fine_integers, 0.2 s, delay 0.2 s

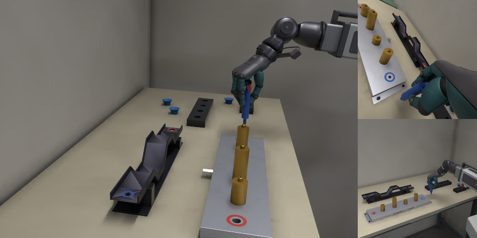R 544 342 938, 0 0 -100, 56 83 0, 12, tips 16 32 121, 23 61 122, 6 57 123, -8 28 65, -17 31 57. Base. Camera 122 1294 1214, 54 -78 -32, -81 -58 4
54403,34162,93794,9224,29988,43,1222,1557,3207,12145,2313,6110,12222,622,5748,12286,-823,2839,6511,-1700,3069,5676,0,0,0

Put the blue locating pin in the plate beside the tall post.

51366,41054,92772,9980,29748,159,0,1642,5126,11361,2164,5166,11942,554,4655,11758,-848,2850,6423,-1653,3068,5757,0,0,0
